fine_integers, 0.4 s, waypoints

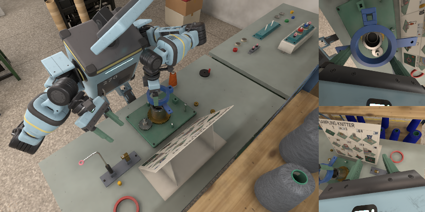R 531 -243 1175, 63 31 -71, 44 -90 0, 60. L 404 32 1051, -1 0 -100, 85 -52 -1, 108. Base. Camera 912 -336 1750, -49 38 -78, 66 75 -4
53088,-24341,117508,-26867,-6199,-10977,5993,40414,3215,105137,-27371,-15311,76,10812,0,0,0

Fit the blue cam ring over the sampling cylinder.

53072,-24335,117520,-26864,-6202,-10982,5993,40405,2955,96867,-25620,-17903,-41,9879,-9,-9,-1
